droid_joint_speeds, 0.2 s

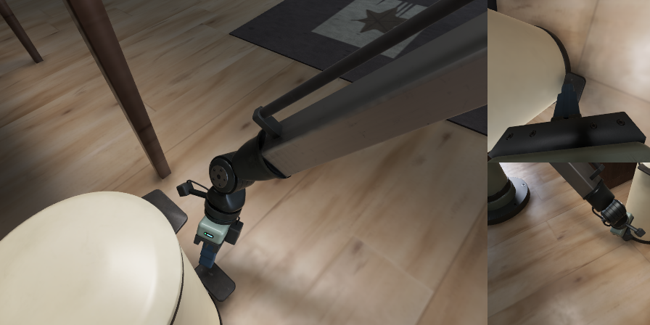R joints -30 49 298 307 41 -41 157, 769 526 86, -1 49 -87, 41 -79 -45, 0. Camera 511 609 681, 49 -41 -77, -71 -70 -8

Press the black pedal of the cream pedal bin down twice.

[-0.02, -0.04, 0.030, 0.030, 0.02, 0.06, -0.01, 1.00]
